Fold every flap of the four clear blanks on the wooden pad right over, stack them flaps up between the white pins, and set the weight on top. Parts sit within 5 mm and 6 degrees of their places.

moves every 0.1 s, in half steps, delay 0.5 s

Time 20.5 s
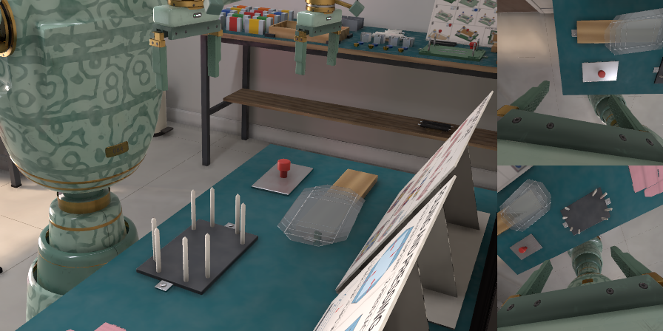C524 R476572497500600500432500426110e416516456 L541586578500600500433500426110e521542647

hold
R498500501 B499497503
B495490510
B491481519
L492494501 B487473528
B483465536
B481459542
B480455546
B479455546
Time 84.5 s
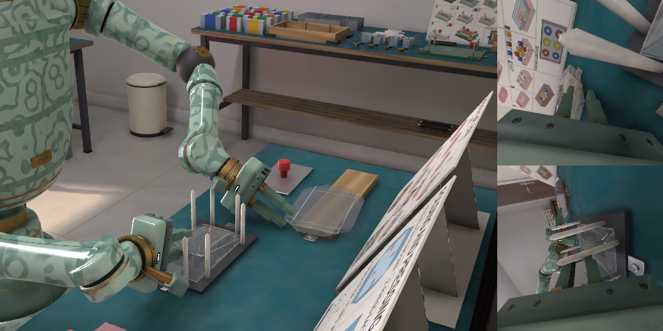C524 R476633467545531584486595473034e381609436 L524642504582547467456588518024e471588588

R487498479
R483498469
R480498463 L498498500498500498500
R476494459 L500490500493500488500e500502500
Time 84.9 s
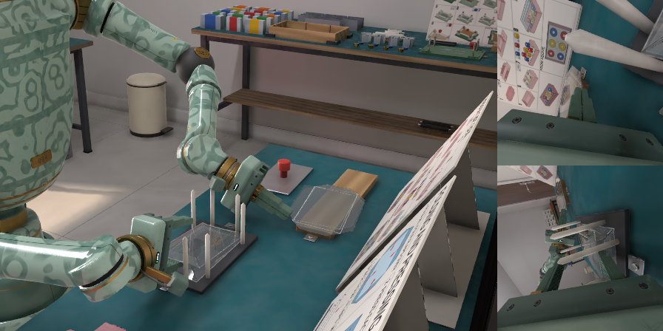C524 R476633466545531584486595473062e381609436 L524641504584543466460590516000e471588589

R476482461500500500494 L500480502491500478500
R485450475 L500468500489500472500
R494416490500500500493 L498460500489500470500
R498400496 L498448502489500472500
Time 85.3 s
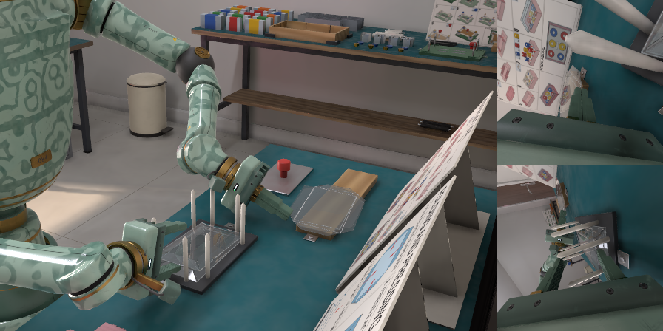C524 R473633461545531584485595473062e379609434 L524641504584543466460590516000e471588589

R500400498500500500493 L496436502491500478500
R506402502498502500500 L484424501495504488500e511478524
R512404507498506502493 L468414501498510496500e518464533
R523408517496510504500 L456412500500512498500e516464533
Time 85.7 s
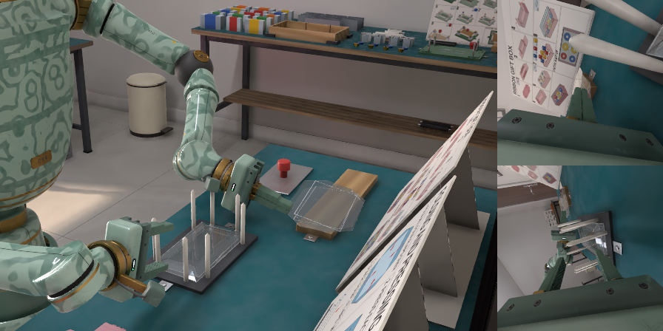C524 R469626454545531584485595473049e376606430 L524636504589527463475596510000e470590589

R535414526492514506494 L450412494500514498500e513466529
R548424534488518507500 L441420485500518498500e513470519
R556434539486522509494 L431432477500520498500e510476510
R560436541486524509500 L420448468500522498500e506484498
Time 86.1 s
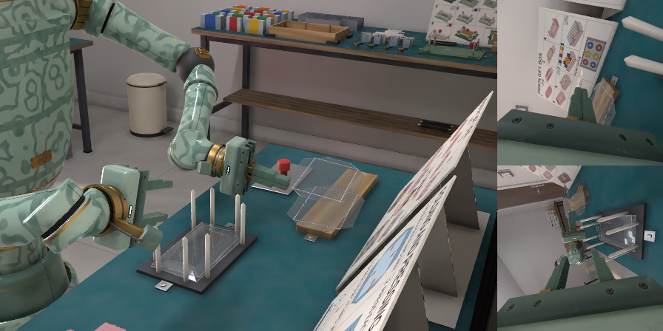C524 R470604454546533583484595471035e375599423 L522622504591513460488599505000e471589593

R556442539486524509500 L414460460498524498500e503490488
R535464526490516504500 L408466456498528500500e503494482
L414472460500526500500e503494480
R500498498 L447484472500516498500e503496484
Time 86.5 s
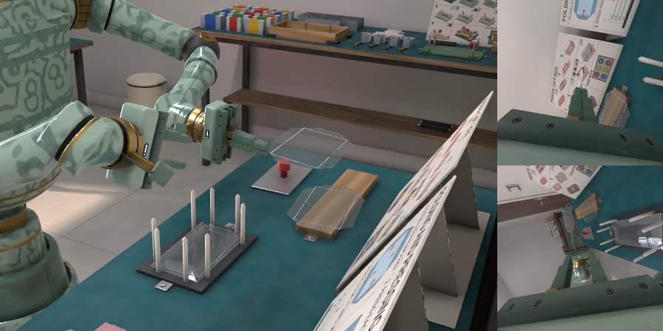C524 R479587460553540574476591468023e380591420 L510604502585513450489599506000e474582599

L481494489
hold
L500498502
hold
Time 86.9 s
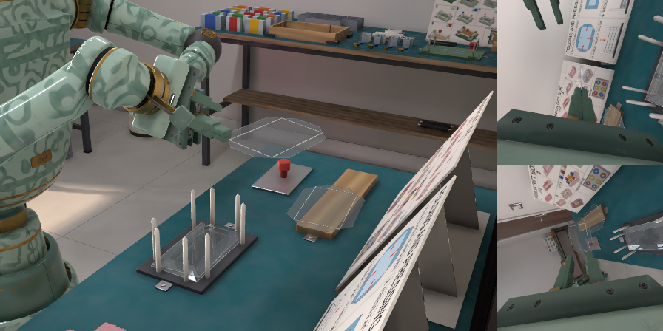C524 R488578467560549563466587464023e391582421 L491595494575512435491599507000e475579597

hold
hold
R498502502
hold
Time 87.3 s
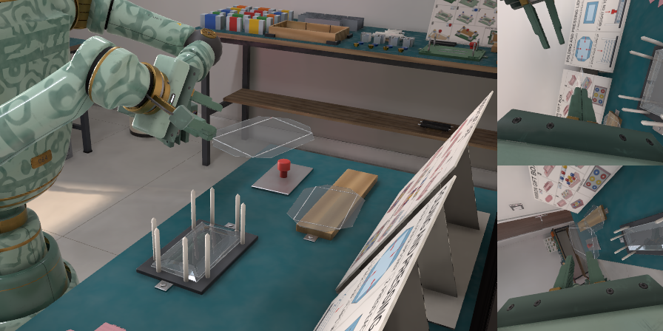C524 R488577467560549563467587464023e391582421 L487594491572511431492599508000e475579595

R498500500
hold
hold
R502514506512500493500
R506530510523500485500
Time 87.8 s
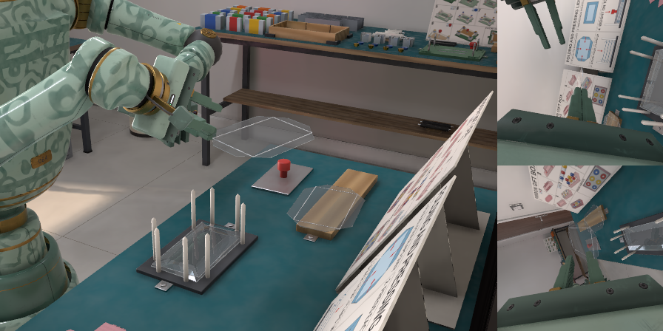C524 R488578467560549563467587464023e391582421 L487594491572511431492599508000e475579595

R506540510527500483500
R507538512527500483500
R507536512527500481500
R507536512527502481500
R509536512525502483500
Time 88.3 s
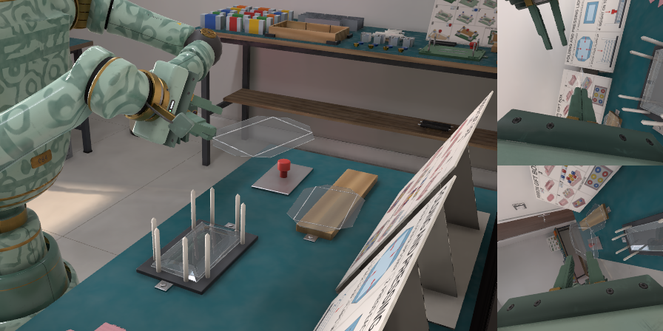C524 R489580467562543566470590469023e390585421 L487594492572511431492599508000e475579595

R513534517525500483500
R528522535517500487500
R542512550
R551504558502502500500
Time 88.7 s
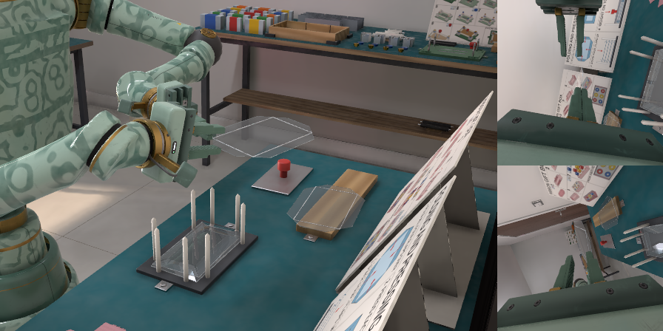C524 R490588469566520572483598489023e386599428 L487594491572511431492599508000e475579595

R547500554
R528498533500500500500
R509500512
hold
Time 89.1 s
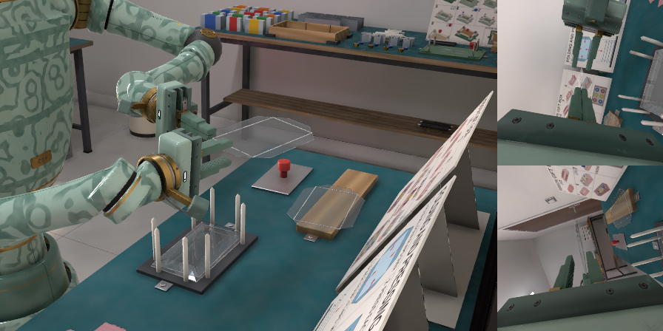C524 R495594475567502574493600504023e387609439 L487594491572511431492599508000e475579595

R498498500500500500476
hold
R500498500
hold
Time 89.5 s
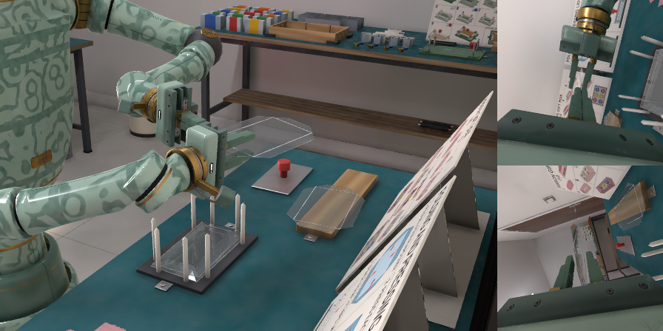C524 R503595484567501574493600504023e395608446 L487594492572511431492599508000e475579595

hold
hold
hold
hold
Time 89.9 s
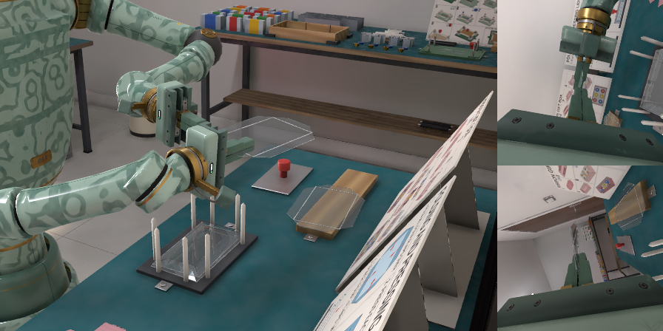C524 R503595484567501574493600504000e395608447 L487594491572511431492599508000e475579595

R500498500
hold
hold
L498500500500500500520
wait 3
L501498520498500498500
L504500554494498496500
L516514577494496494500
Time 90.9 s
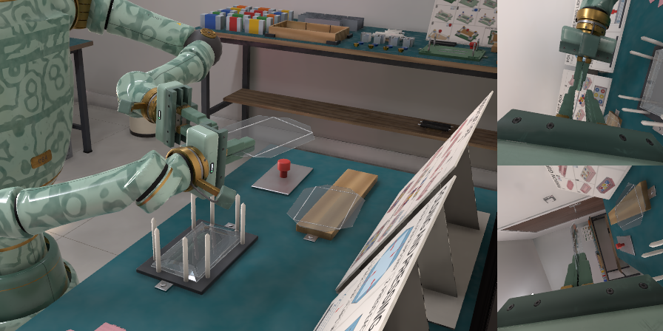C524 R503595484567501574494600504000e395608447 L487594491572511431492599508020e475579595

L532532579e490492581
L555540566e491478570
L578536548e493474554
L594526540e496472544
L600514541e498468538
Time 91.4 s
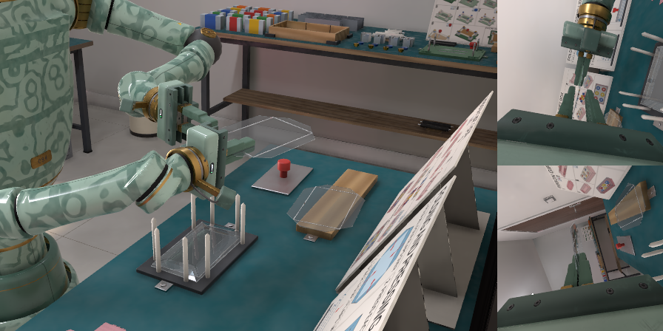C524 R503595484567501574493600504000e395608447 L487594496572509432493600506020e475580600

L598504535
L593500524
L570488507500500500496
L537468486
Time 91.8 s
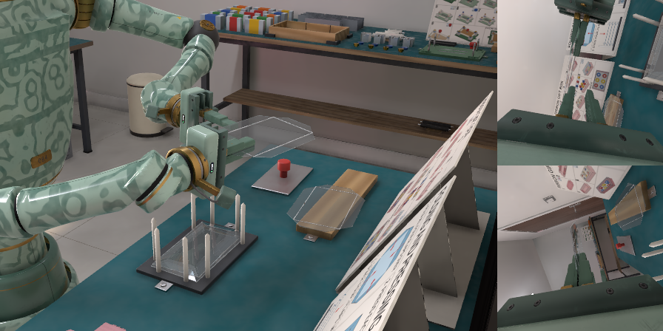C524 R503595484567501574493600504000e395608447 L499602511573506432495600504020e473576615

L511456477
L497460482e510474490
L489468484
L483480481
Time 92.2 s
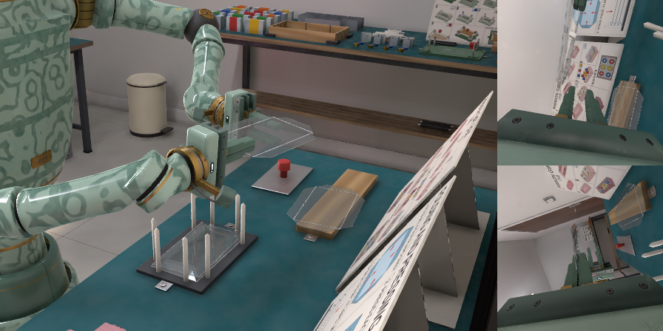C524 R503595484567501574493600504000e395608447 L520604518573506432495600504020e472571621

L481492479
L477502479
L481506483
hold
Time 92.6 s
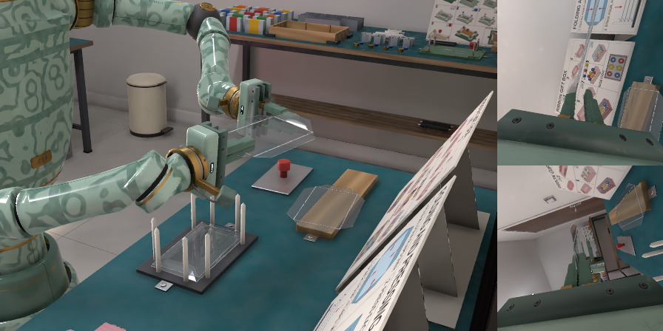C524 R503595484568501574494600505000e395608447 L525597515573507432495600504016e474567619

hold
hold
L500500502500500500484
hold
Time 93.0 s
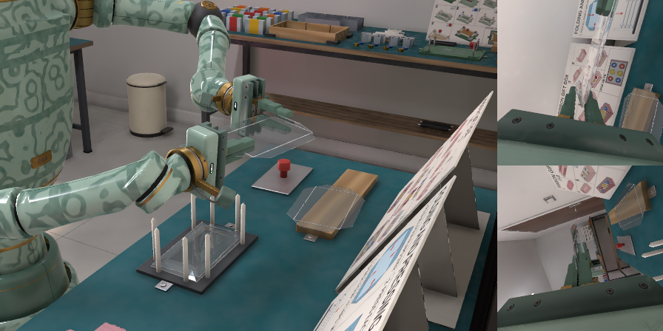C524 R503595484567501574494600505000e395608447 L522595511573507432495600504016e475567615

hold
hold
L498498500500500500500
hold
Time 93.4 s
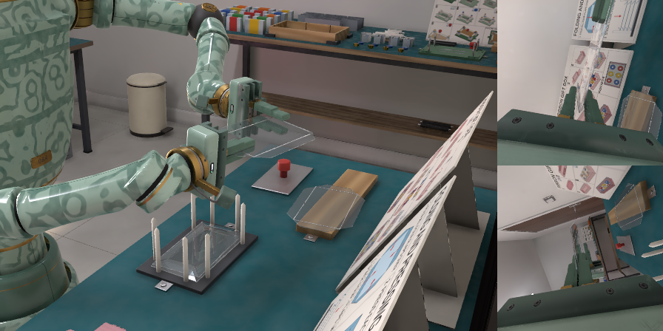C524 R503595484567501574493600504000e395608447 L521595509573506432495600504016e475567614

hold
hold
hold
hold
hold
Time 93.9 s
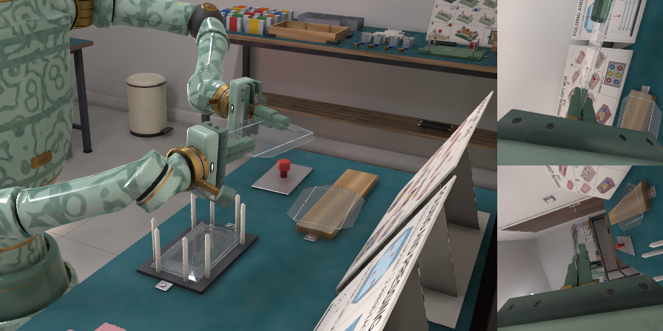C524 R503595484567501574494600504000e395608447 L521595509573507432495600505001e475567615

hold
L500498500500500500519
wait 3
L474496507
L433492519e491504524
L401492525e487514527
L389496517e491522514
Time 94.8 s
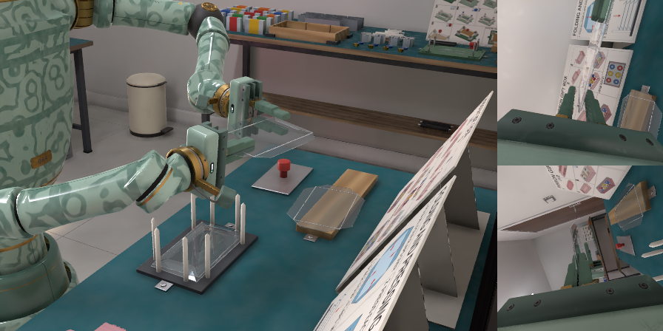C524 R503595484567501574493600504000e395608447 L521595509573507432495600505020e475567614

L406516494e497534486
L440544467e500550454
L469548445e503548438
L487526437498500500500e507532434
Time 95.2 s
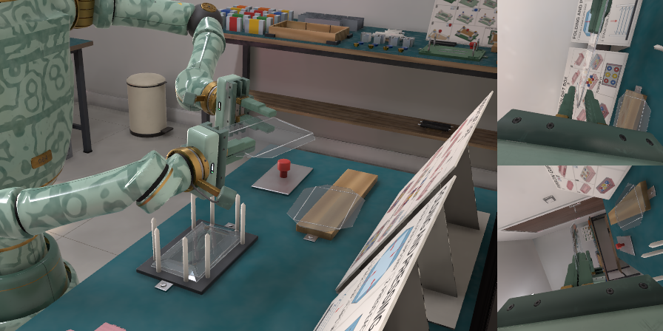C524 R503595484567501574493600504000e395608447 L511594512573507432494600505020e475567617

L493496446498500500496
L493470468
L493460482
L499464488
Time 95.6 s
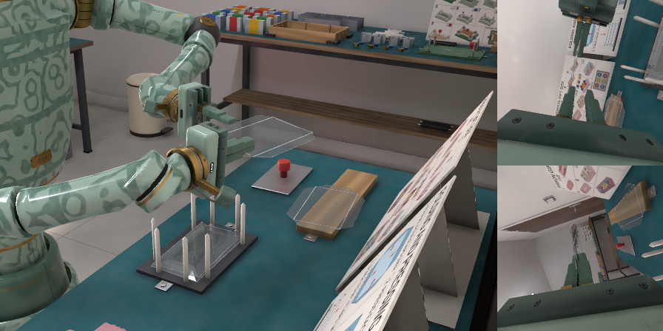C524 R503595484567501574493600504000e395608447 L495600509573507432494600505020e473575614

L505472484
L513478479
L521492477e505484482
L529504475
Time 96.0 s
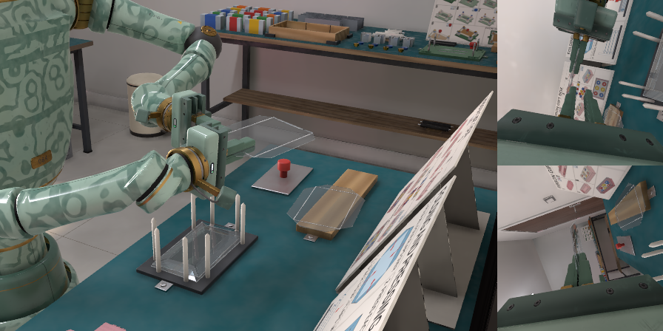C524 R503595484567501574493600504000e395608447 L493598499573507432495600504016e475579603

L525508479
L512506489
hold
L498500502
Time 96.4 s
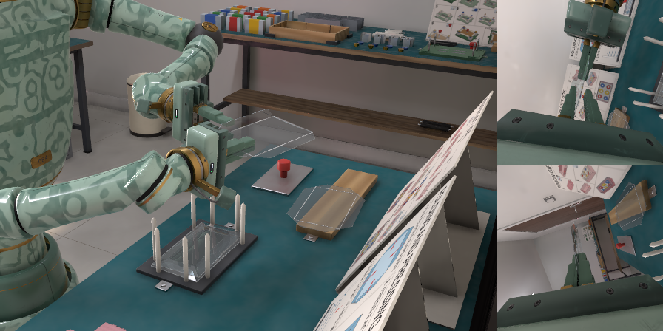C524 R503595484567501574493600505000e395608447 L495593495573507432494600504016e476576601

L498500502502500500484
hold
hold
hold
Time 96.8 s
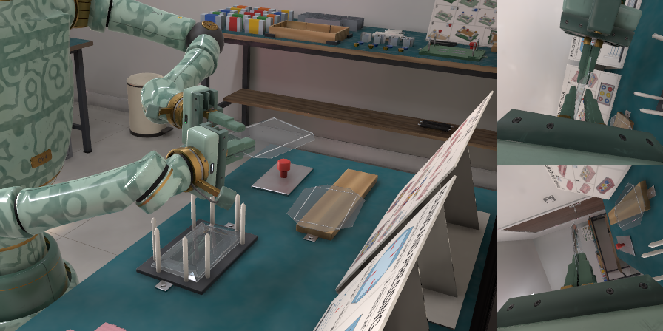C524 R503595484567501574493600504000e395608447 L500595492573506432495600504016e476575597

hold
hold
R500498500500502500520
hold
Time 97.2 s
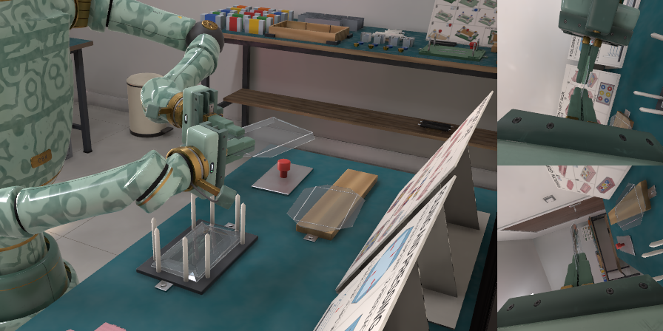C524 R503595484567501574494600504000e395608447 L500595492573507432495600505001e476575597

hold
R498500500
R503500476
R513502433
R520504411
R520510415 L500500498
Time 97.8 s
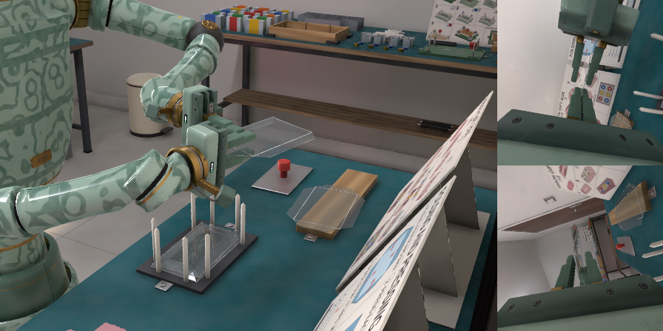C524 R503595484568501573494600504020e395608447 L499595492573507432495600505001e476575597

R519526445
R518550489
R521548527
R528518551
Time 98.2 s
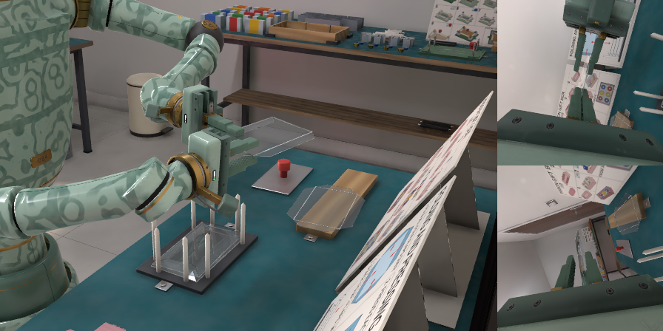C524 R505595474568501573494600504020e396606445 L499595492573507432495600505001e476575597

R526488551498500500496
R520470533
R509462516
R498462510
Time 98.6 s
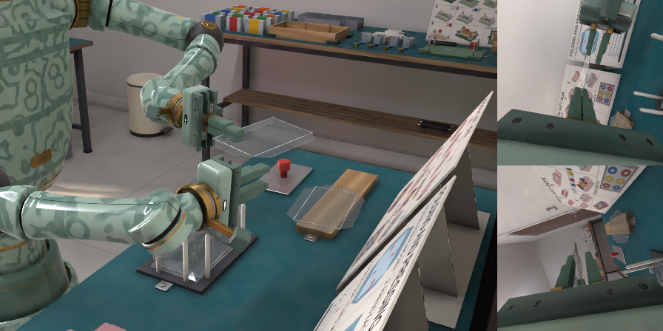C524 R510603466568501574494600504020e402601445 L500595492573507432495600505001e476575597

R489468513
R483476519
R479488521
R477500521
